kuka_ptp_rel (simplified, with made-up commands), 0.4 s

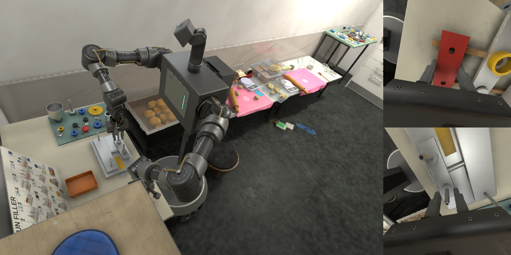R joints 99 9 -113 116 -67 -1 114, 419 -77 89, 0 0 -100, 99 -17 0, 30. L joints 94 39 -124 114 -60 -9 -94, 440 288 20, 0 0 -100, 97 24 0, 47. Torso joints 735. Base. Camera 684 779 1118, -48 -52 -71, -83 53 17

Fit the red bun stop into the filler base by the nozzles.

R: PTP_REL {A1 1.77, A2 0.33, A3 1.12, A4 1.05, A5 -0.61, A6 1.73, A7 0.83}
L: PTP_REL {A1 3.58, A2 0.37, A3 -0.20, A4 2.44, A5 -1.24, A6 2.11, A7 1.89}
L: GRIP(36.9)
SET_torso({t1 -7.7})
